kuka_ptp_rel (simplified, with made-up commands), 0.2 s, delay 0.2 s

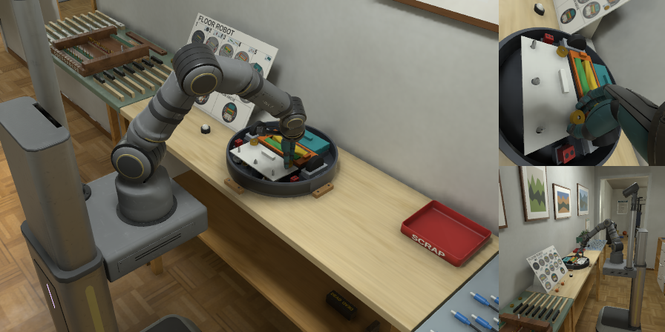R joints 54 28 38 111 12 32 -68, 468 -80 71, -13 -11 -99, 78 60 -17, 29, tips 13 18 104, 20 60 105, 5 60 105. Torso joints 556. Base. Camera -392 -912 922, 53 61 -59, 76 -65 1

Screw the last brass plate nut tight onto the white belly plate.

PTP_REL {A1 -4.12, A2 6.70, A3 1.37, A4 -9.47, A5 -7.98, A6 14.18, A7 -14.90}
GRIP(29.5)
